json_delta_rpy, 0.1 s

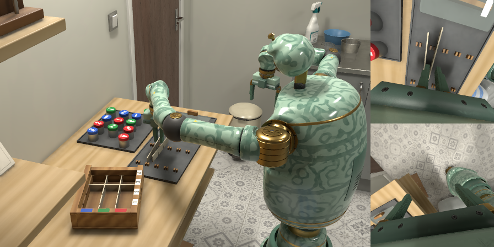R 341 -354 990, 0 0 -100, -100 8 0, 110. L 609 80 925, -1 0 -100, -97 -22 0, 15. Base. Camera -265 1297 1820, 46 -75 -48, -85 -53 1

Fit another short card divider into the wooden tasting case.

{"left": {"position": {"x": -0.3, "y": -0.1, "z": -2.8}, "rotation": {"roll": 0.0, "pitch": 0.0, "yaw": -0.2}}}
